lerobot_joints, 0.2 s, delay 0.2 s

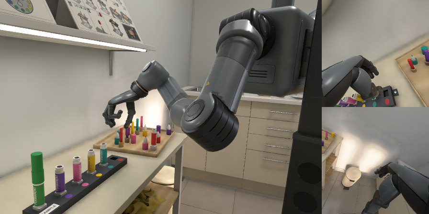R joints 48 147 -79 130 -48 22 159, 380 -424 282, 0 -1 -100, 100 -1 0, 96, tips 17 -13 122, 29 106 123, 6 107 125, -18 107 121. L joints -17 46 -13 137 -1 -87 71, 430 352 143, 7 6 -100, -78 -62 -9, 33, tips 17 -22 123, 26 -71 125, 6 -72 124, -13 -40 67. Torso joints 685. Base. Camera -230 813 358, 69 -70 -18, -71 -71 4
{"right_j1.pos": 47.7, "right_j2.pos": 146.5, "right_j3.pos": -78.6, "right_j4.pos": 129.9, "right_j5.pos": -48.4, "right_j6.pos": 21.7, "right_j7.pos": 158.6, "right_grip.pos": 100, "right_thumb_x.pos": 16.8, "right_thumb_y.pos": -12.7, "right_thumb_z.pos": 121.9, "right_index_x.pos": 29.1, "right_index_y.pos": 106.0, "right_index_z.pos": 123.5, "right_middle_x.pos": 5.6, "right_middle_y.pos": 107.0, "right_middle_z.pos": 124.6, "right_ring_x.pos": -18.0, "right_ring_y.pos": 106.8, "right_ring_z.pos": 121.1, "left_j1.pos": -17.4, "left_j2.pos": 45.8, "left_j3.pos": -12.5, "left_j4.pos": 137.1, "left_j5.pos": -1.4, "left_j6.pos": -87.2, "left_j7.pos": 70.6, "left_grip.pos": 34, "left_thumb_x.pos": 16.8, "left_thumb_y.pos": -21.9, "left_thumb_z.pos": 123.4, "left_index_x.pos": 25.7, "left_index_y.pos": -70.9, "left_index_z.pos": 124.6, "left_middle_x.pos": 5.6, "left_middle_y.pos": -71.6, "left_middle_z.pos": 124.2, "left_ring_x.pos": -13.1, "left_ring_y.pos": -40.4, "left_ring_z.pos": 66.6, "t1.pos": 685.1, "forward.pos": 0.0, "left.pos": 0.0, "turn_left.pos": 0.0}

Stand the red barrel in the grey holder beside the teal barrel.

{"right_j1.pos": 47.8, "right_j2.pos": 146.5, "right_j3.pos": -78.7, "right_j4.pos": 129.9, "right_j5.pos": -48.4, "right_j6.pos": 21.7, "right_j7.pos": 158.5, "right_grip.pos": 100, "right_thumb_x.pos": 16.8, "right_thumb_y.pos": -12.7, "right_thumb_z.pos": 121.9, "right_index_x.pos": 29.1, "right_index_y.pos": 105.9, "right_index_z.pos": 123.5, "right_middle_x.pos": 5.6, "right_middle_y.pos": 107.0, "right_middle_z.pos": 124.6, "right_ring_x.pos": -18.0, "right_ring_y.pos": 106.8, "right_ring_z.pos": 121.1, "left_j1.pos": -7.8, "left_j2.pos": 41.6, "left_j3.pos": -30.9, "left_j4.pos": 136.9, "left_j5.pos": -12.6, "left_j6.pos": -94.4, "left_j7.pos": 76.7, "left_grip.pos": 34, "left_thumb_x.pos": 16.8, "left_thumb_y.pos": -21.6, "left_thumb_z.pos": 123.6, "left_index_x.pos": 25.8, "left_index_y.pos": -71.5, "left_index_z.pos": 124.0, "left_middle_x.pos": 5.6, "left_middle_y.pos": -71.3, "left_middle_z.pos": 124.1, "left_ring_x.pos": -13.3, "left_ring_y.pos": -40.6, "left_ring_z.pos": 66.1, "t1.pos": 685.0, "forward.pos": -0.1, "left.pos": 0.0, "turn_left.pos": 0.0}
